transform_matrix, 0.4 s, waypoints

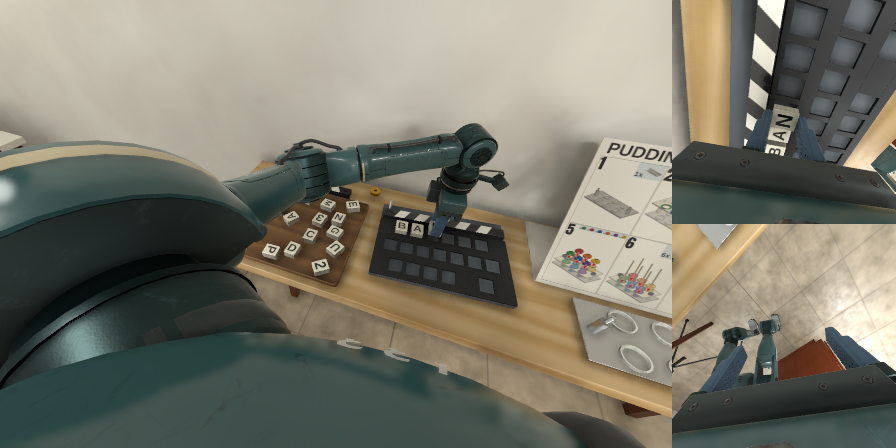R 307 -300 246, 0 1 -100, 0 -100 -1, 110. L 548 182 53, 0 2 -100, -87 -49 -1, 33. Base. Head 45 47. Camera 86 56 508, 48 48 -74, 70 -71 0
right matrix: 1.000 0.000 0.001 0.307 0.000 -1.000 0.007 -0.300 0.001 -0.007 -1.000 0.246; gripper: 0.110
left matrix: 0.487 -0.873 -0.003 0.548 -0.873 -0.487 0.024 0.182 -0.022 -0.010 -1.000 0.053; gripper: 0.033
base: 0.000 0.000 0.000
head: 0.782 0.826

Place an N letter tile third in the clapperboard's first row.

left matrix: 0.475 -0.880 -0.002 0.547 -0.880 -0.475 0.024 0.182 -0.022 -0.009 -1.000 0.044; gripper: 0.028
